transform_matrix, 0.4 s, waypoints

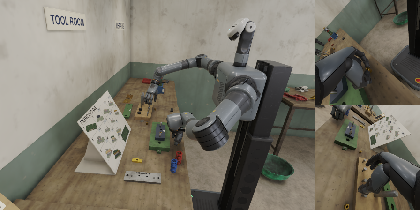R 521 -359 108, 0 0 -100, 36 93 0, 68, tips 17 5 123, 27 88 125, 6 89 125, -16 89 121. L 317 41 15, 0 1 -100, 21 98 1, 1, tips 16 -32 107, 25 -56 109, 6 -44 71, -13 -40 63. Base. Camera 385 976 633, 7 -92 -38, -99 -10 6
right matrix: -0.933 0.360 0.003 0.521 0.360 0.933 0.003 -0.359 -0.001 0.004 -1.000 0.108; gripper: 0.068; thumb: 0.017 0.005 0.123; index: 0.027 0.088 0.125; middle: 0.006 0.089 0.125; ring: -0.016 0.089 0.121
left matrix: -0.977 0.211 0.002 0.317 0.211 0.977 0.007 0.041 -0.001 0.008 -1.000 0.015; gripper: 0.001; thumb: 0.016 -0.032 0.107; index: 0.025 -0.056 0.109; middle: 0.006 -0.044 0.071; ring: -0.013 -0.040 0.063
base: 0.000 0.000 0.000

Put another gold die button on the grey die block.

right matrix: -0.933 0.360 0.003 0.520 0.360 0.933 0.003 -0.359 -0.001 0.004 -1.000 0.108; thumb: 0.017 0.004 0.124; index: 0.027 0.089 0.125
left matrix: -0.932 0.363 -0.001 0.345 0.363 0.932 -0.002 0.035 0.000 -0.002 -1.000 0.064; thumb: 0.019 -0.043 0.103; index: 0.024 -0.045 0.103; middle: 0.006 -0.044 0.067; ring: -0.013 -0.041 0.058
